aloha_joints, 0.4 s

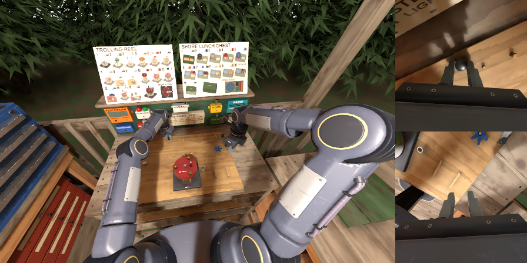R joints -5 19 -3 102 -22 61 -27, 443 -244 184, 0 0 -100, 64 -77 0, 25. L joints -4 82 12 24 -30 72 -17, 719 103 30, 11 -7 -99, -50 -87 1, 23. Torso joints 566. Base. Camera 55 -12 723, 71 -10 -70, -14 -99 0
[-0.077, 1.428, 0.216, 0.412, -0.527, 1.253, -0.288, 0.21, -0.080, 0.340, -0.057, 1.779, -0.384, 1.060, -0.477, 0.23, 0.566, 0.000, 0.000, 0.000]

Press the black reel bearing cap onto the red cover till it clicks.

[-0.101, 1.155, 0.205, 0.844, -0.535, 1.134, -0.190, 0.00, -0.080, 0.339, -0.056, 1.779, -0.384, 1.060, -0.477, 0.23, 0.566, 0.000, 0.000, 0.000]
